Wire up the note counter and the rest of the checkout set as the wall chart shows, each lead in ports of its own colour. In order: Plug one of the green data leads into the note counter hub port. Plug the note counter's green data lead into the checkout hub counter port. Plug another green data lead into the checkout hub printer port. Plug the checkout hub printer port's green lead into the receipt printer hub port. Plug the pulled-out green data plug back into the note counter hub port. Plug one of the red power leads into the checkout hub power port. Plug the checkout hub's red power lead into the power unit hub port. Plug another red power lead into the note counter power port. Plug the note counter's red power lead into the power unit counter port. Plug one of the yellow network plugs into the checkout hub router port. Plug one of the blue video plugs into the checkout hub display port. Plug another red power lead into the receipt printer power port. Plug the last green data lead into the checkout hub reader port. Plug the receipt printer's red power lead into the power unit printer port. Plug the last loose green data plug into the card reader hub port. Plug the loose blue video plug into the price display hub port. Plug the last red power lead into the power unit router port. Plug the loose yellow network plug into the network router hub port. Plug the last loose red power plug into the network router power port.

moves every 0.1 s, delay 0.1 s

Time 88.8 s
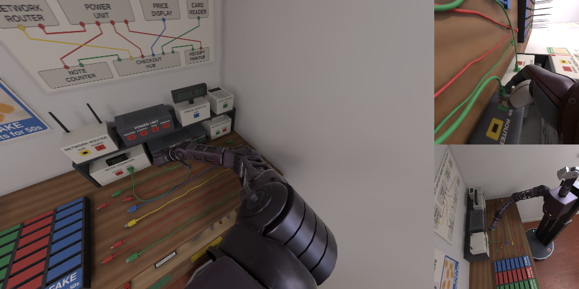C545 R429646363462571560415500447004t513527604i513551606m506538553r492536547l482535543e524600326 E448545

hold
Rt501510497i501490497
hold
R500500498
hold
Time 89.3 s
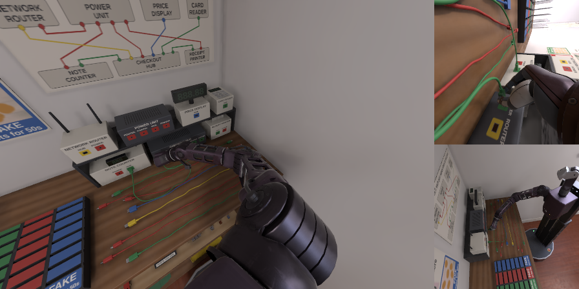C545 R429646363462571560415500447005t513527605i513551606m506538553r492536547l482535543e524600326 E448545

hold
hold
R499498501499500502500
R497498503498500504500
R496498504499500504500
R497499504
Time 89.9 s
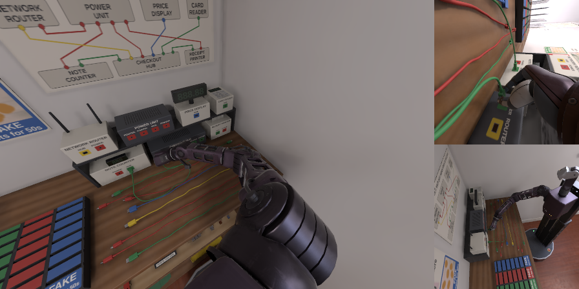C545 R428645364460570559415495447005t513527605i513551606m506538553r492536547l482535543e523600326 E448545

R497499504
R497499503
R497499502501500499500
R498499501501498498500
R499500501502497497500
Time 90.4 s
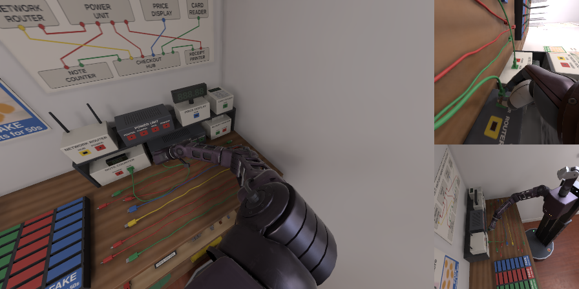C545 R427645366460570559416497446005t513527605i513551606m506538553r492536547l482535543e521600326 E448545

R499500502502497497500t500513496i502488496
R499499502502497497500t500515495i502486495
R500499502502497498500t500517494i503484493
Rt500518493i503482492
R499500501t501520492i504480491
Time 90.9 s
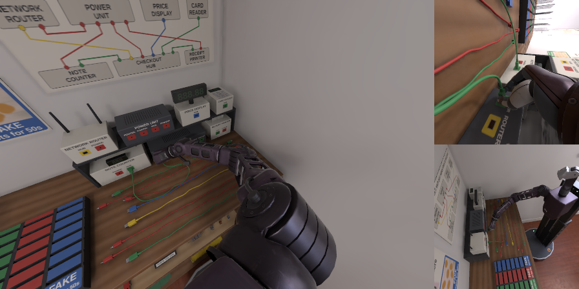C545 R427645367459570559419502442004t513527604i513550605m506538553r492536547l482535543e520599327 E448545

Rt501521491
Rt501521492
Rt502525490i505476489
R499500502t503532484i507469483
R499501503t503533483i507468482
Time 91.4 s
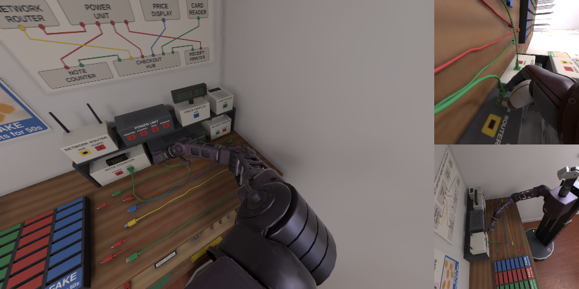C545 R427645367459570559419502442003t513528604i513550605m506538553r492536547l482535543e519599327 E448545

R498501504t503533482i507468481
R498500505
R498500506
R498500507
R497500507
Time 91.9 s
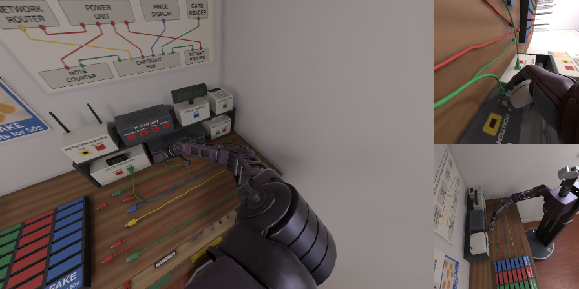C545 R426646369459570558419501442003t514529604i513550605m506538553r492536547l482535543e518599327 E448545

R496500507
R497500507
hold
hold
hold
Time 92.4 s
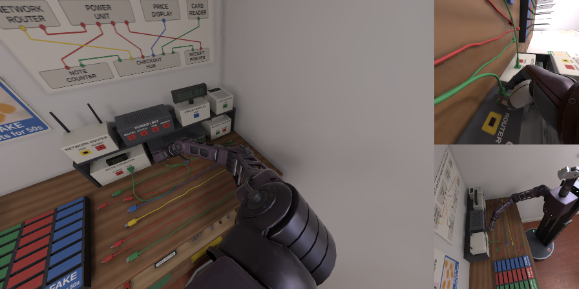C545 R426646369459570558419501441002t514529604i513551606m506538553r492536547l482535543e517599327 E448545

R499500502t501521491i504476489
R500500499t500505498i501494498
R501500498t500499500i500501500
R501500497t500497500i499503500
Rt500494500i499506500m500500501r500500501l500500501
R501498496t500491500i500508499m500498503r500500503l500500502
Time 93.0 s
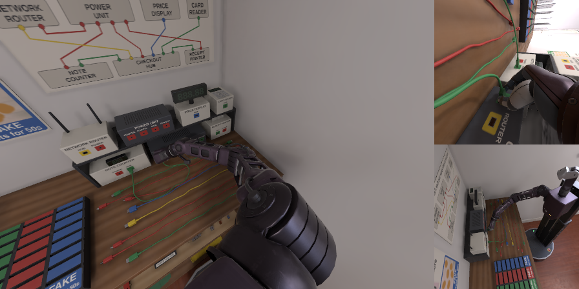C545 R426646368459570559419502442007t513526604i513554606m506538553r492536547l482535543e519599327 E448545

R505491491t500493500i500506499m500499503r500499503l500499503
R511483486500502500500t500496501i500502500m500499506r500498505l501498505
R521478482500508499500m500500505r500499503l500499503
R529475482500514500500m500500505r500500503l500500503
R537475486500517501500t500501500m500500504r500500503l500500501
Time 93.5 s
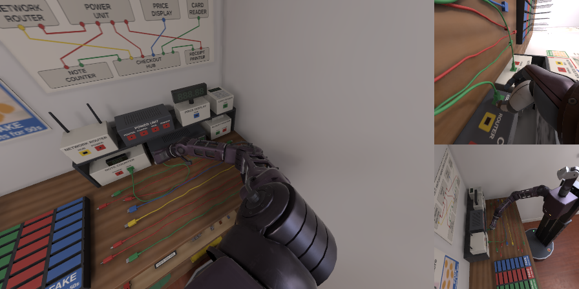C545 R433639362465570562415503448017t513519605i513560606m506536559r492534552l482533548e532596327 E448545

R543477491500518501500m500500502r500500502l500500501
R546481496500519500500l500500501
R548484500500520500500r500500501
R548486502499519500500
R548486502499519500500e535487489
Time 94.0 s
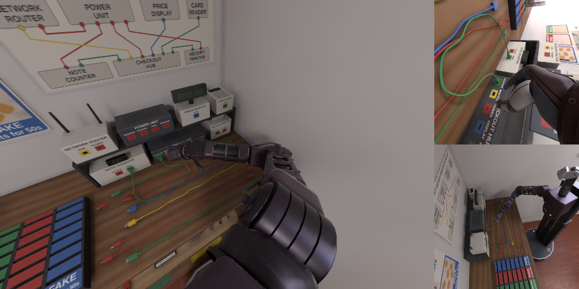C545 R457628360486570570402501479016t513520605i513560606m506536562r492534555l482533549e552592322 E448545

R546487502500518500500l501499501
R543489502500517499500
R536491502500515499500
R527493502500512499500
R515496501500507499500
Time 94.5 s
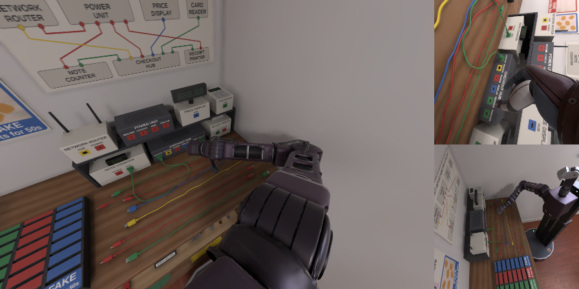C545 R479622361505570571400500507016t513520605i513560606m506536562r492534555l482532550e565585317 E448545

R506499500
hold
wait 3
R499500500
hold
hold
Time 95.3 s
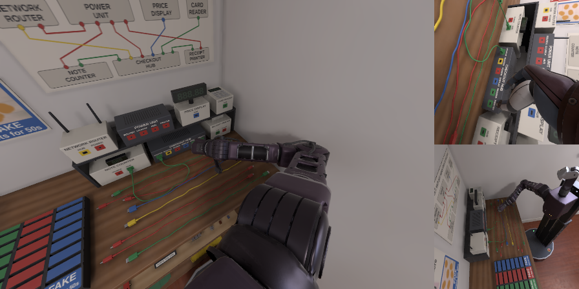C545 R482621361509570571401501511016t513520605i513560606m506536562r492534555l482532550e566585317 E448545

hold
B498496500
B493486500
R500501500 B488476500
B486472500
B489478500
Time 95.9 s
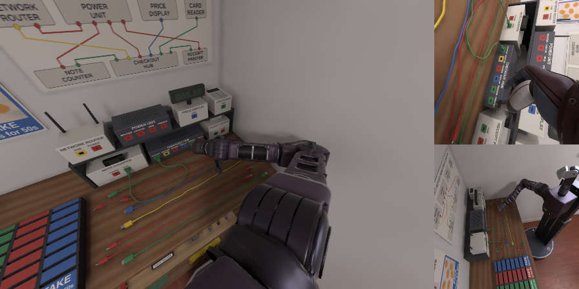C545 R482622362509570571401501511016t513520605i513560606m506536562r492534555l482532550e568585318 E448545

B495490500
hold
hold
hold
hold
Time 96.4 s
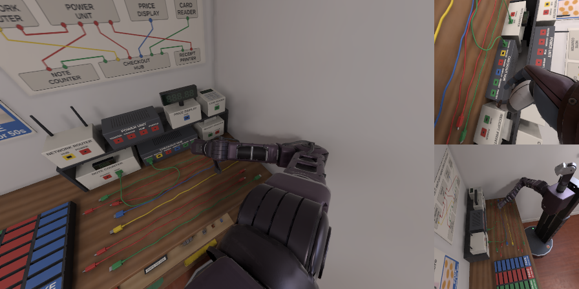C545 R482621361509570571401501511016t513520605i513560606m506536562r492534555l482532550e567585317 E448545

R502500501
hold
hold
hold
hold
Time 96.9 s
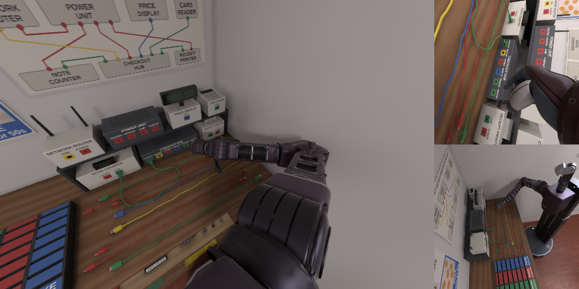C545 R481621361509570571401501511016t513520605i513560606m506536562r492534555l482532550e566585317 E448545

R505501509499505500500
R510502520498511500500
R514504528498515500500
R516505531497518500500
R517504533497519499500
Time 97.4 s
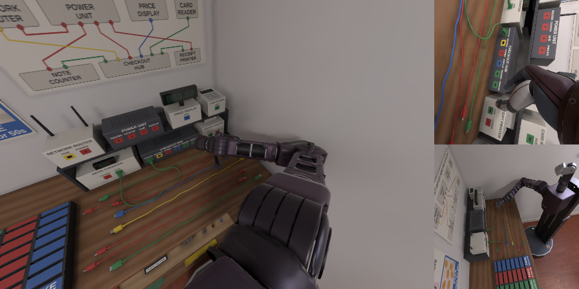C545 R487623370520572566404501527016t513520605i513560606m506536562r492534555l482532550e564587317 E448545

R517503533497518499500
R517504533498518500500
R517504533499518500500
R517504533501519499500
R517505533503519499500
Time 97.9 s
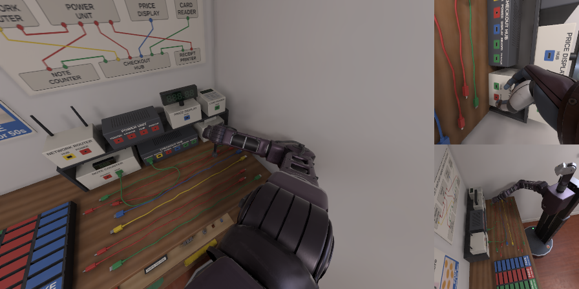C545 R497625388540575553418504557016t513520605i513560606m506536562r492534555l482532550e556591320 E448545

R516509532504518499500
R516514530504518499500
R512522523504518499500
R507528515504517499500
R502526506503510499500
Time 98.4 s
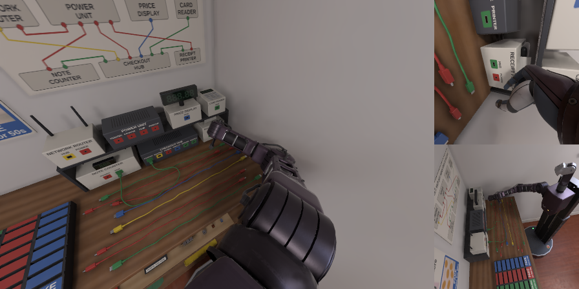C545 R505633402557572540442501581016t513520605i513560606m506536562r492534555l482532550e543600321 E448545

R500520501501504499500
R500511499
R500504499501500500500
hold
hold
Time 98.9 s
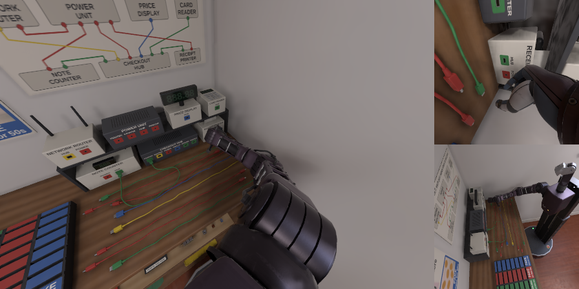C545 R506641403560571537447500585016t513520605i513560606m506536562r492534555l482532550e540603320 E448545

hold
hold
hold
R500498499
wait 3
R499510498
R498521497500499500500
